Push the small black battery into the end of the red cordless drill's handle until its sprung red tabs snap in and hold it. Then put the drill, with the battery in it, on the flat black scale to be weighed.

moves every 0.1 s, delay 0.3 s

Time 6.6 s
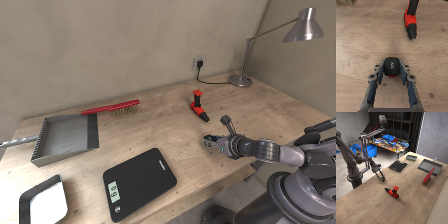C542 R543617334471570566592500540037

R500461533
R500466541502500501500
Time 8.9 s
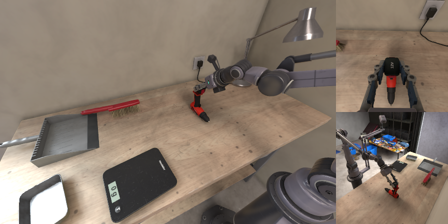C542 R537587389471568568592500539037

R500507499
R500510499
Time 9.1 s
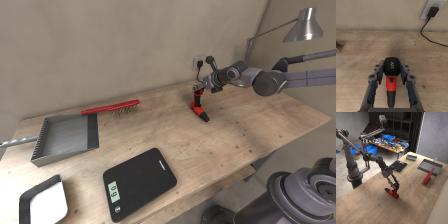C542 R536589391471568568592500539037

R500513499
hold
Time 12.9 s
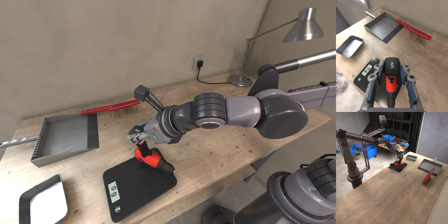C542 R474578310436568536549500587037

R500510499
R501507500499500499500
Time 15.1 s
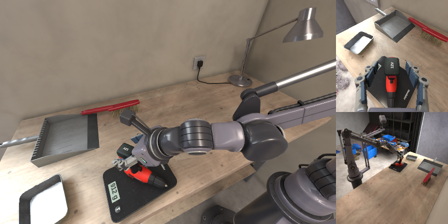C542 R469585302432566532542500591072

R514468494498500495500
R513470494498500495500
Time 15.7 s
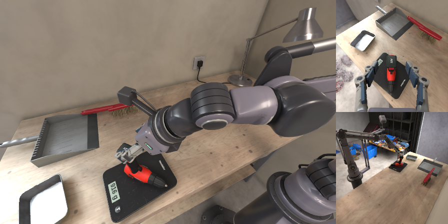C542 R475571299439574529542500591072

R500500500
hold
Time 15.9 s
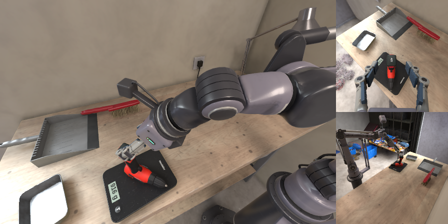C542 R476568298440575528542500591072

hold
hold
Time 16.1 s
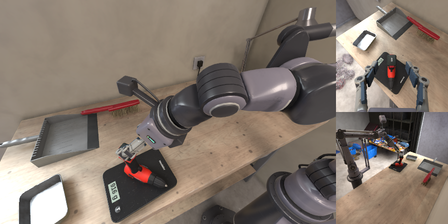C542 R476568298440575528542500591072

hold
hold
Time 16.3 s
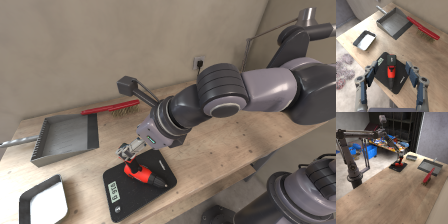C542 R476568298440575528542500591072

hold
hold
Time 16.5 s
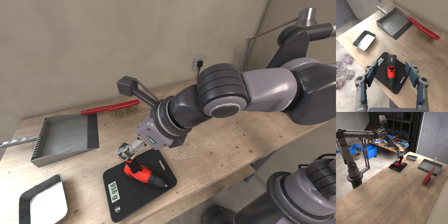C542 R476568298440575528542500591072

hold
hold
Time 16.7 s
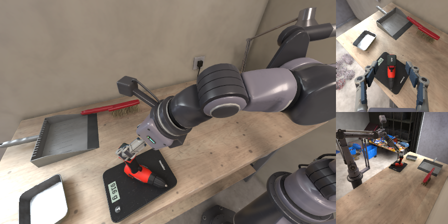C542 R476568298440575528542500591072

done
